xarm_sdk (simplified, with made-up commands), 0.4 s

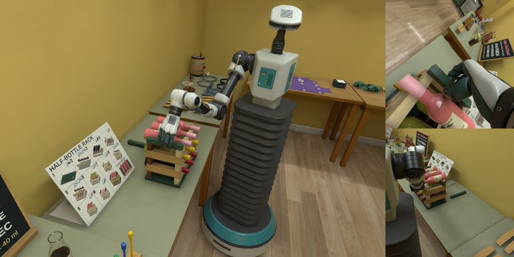R 605 -240 251, 1 -19 -98, 91 41 -7, 19, tips 15 30 124, 21 64 125, 4 63 125, -12 60 122, -28 61 109. Base. Camera 1416 382 902, -75 -46 -48, -56 83 7
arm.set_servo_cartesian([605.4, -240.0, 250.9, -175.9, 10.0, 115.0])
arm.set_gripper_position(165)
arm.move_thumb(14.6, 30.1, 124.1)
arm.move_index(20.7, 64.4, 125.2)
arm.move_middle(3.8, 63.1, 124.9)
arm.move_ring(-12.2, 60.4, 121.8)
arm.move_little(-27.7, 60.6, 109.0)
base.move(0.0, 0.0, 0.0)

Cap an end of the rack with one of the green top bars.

arm.set_servo_cartesian([605.6, -240.2, 250.0, -175.9, 10.1, 115.0])
arm.set_gripper_position(229)
arm.move_thumb(14.7, 25.4, 124.5)
arm.move_index(20.9, 68.8, 125.3)
arm.move_middle(3.7, 67.4, 125.2)
arm.move_ring(-12.5, 65.3, 121.5)
arm.move_little(-27.7, 65.7, 109.0)
